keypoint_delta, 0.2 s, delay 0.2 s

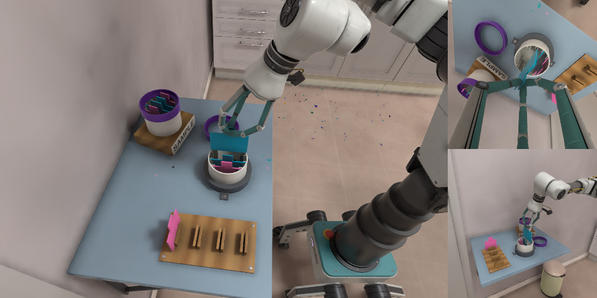R 17 446 410, -39 92 6, -12 2 -99, 0, tips 0 -7 200, 4 4 199, -4 4 199. Base. Camera 623, 0 79 62, 100 -1 0

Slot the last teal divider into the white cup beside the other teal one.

R499523504502500500500499491t500513495i487491494m513491494 B500500500
